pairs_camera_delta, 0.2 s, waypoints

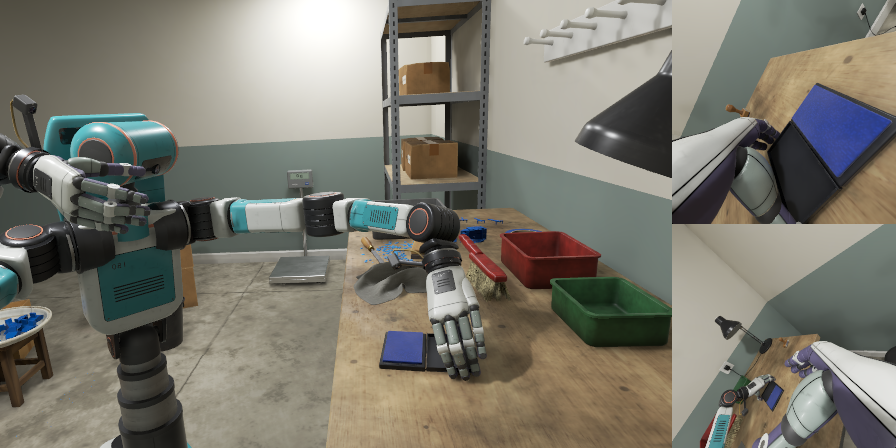R -290 -56 652, 88 4 47, 40 48 -78, 93, tips 15 -10 122, 21 103 119, 4 105 123, -13 105 119, -28 101 98. L 198 210 724, 34 93 16, 25 -25 94, 93, tips 11 18 117, 21 -111 113, 4 -114 117, -12 -112 116, -28 -107 95. Camera 391, -5 -97 -24

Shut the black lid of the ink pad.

R: position x=+2 y=+0 z=+0 rotation rx=+0.0 ry=-0.1 rz=+0.1 | L: position x=+2 y=+7 z=+2 rotation rx=-0.9 ry=+0.0 rz=+0.6 thumb thumb_x=+1 thumb_y=+6 thumb_z=-2 index index_x=+0 index_y=-4 index_z=-1 middle middle_x=+0 middle_y=-2 middle_z=-1 ring ring_x=+0 ring_y=-6 ring_z=-4 little little_x=+0 little_y=-5 little_z=-5
